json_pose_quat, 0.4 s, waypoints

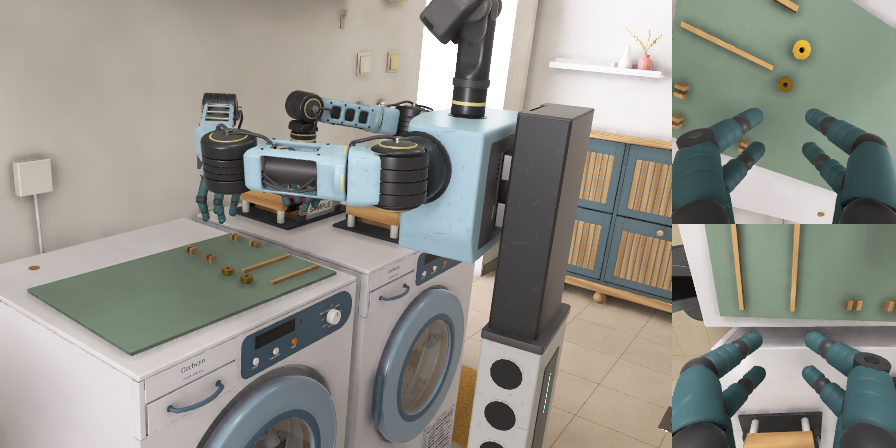R 464 -94 996, -1 0 -100, 99 -12 -1, 37, tips 18 -27 131, 19 26 131, -19 26 131, -19 -26 131. L 545 99 997, 0 0 -100, -27 96 0, 37, tips 18 27 131, 19 -26 131, -19 -27 131, -19 26 131. Base. Camera -345 1144 1420, 47 -83 -30, -86 -51 6
{"right": {"position": [0.464, -0.094, 0.996], "rotation": [0.001, -0.747, -0.665, 0.002], "gripper": 0.037, "thumb": [0.018, -0.027, 0.131], "index": [0.019, 0.026, 0.131], "middle": [-0.019, 0.026, 0.131], "ring": [-0.019, -0.026, 0.131]}, "left": {"position": [0.545, 0.099, 0.997], "rotation": [0.001, 0.136, -0.991, -0.001], "gripper": 0.037, "thumb": [0.018, 0.027, 0.131], "index": [0.019, -0.026, 0.131], "middle": [-0.019, -0.027, 0.131], "ring": [-0.019, 0.026, 0.131]}, "base": [0.000, 0.000, 0.000]}

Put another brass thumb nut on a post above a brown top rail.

{"left": {"position": [0.542, 0.100, 0.875], "rotation": [0.001, 0.140, -0.990, -0.002], "gripper": 0.036}}
